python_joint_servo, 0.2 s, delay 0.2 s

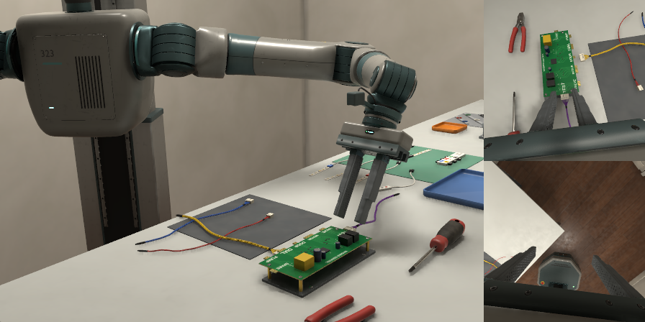R joints 114 6 -94 67 -67 97 -118, 651 30 293, 0 0 -100, 0 -100 0, 128. L joints 115 107 -113 100 104 -70 -45, 428 650 57, 41 -30 -86, -58 -81 1, 34. Torso joints 613. Camera 1461 633 473, -94 -17 -29, -16 99 -4
right.servo_j([1.987, 0.104, -1.646, 1.174, -1.177, 1.701, -2.062])
right.gripper.move(0.128)
left.servo_j([2.004, 1.867, -1.968, 1.742, 1.821, -1.221, -0.780])
left.gripper.move(0.034)
torso.move(0.613)

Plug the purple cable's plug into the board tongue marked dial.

left.servo_j([1.993, 1.866, -1.994, 1.744, 1.811, -1.184, -0.789])
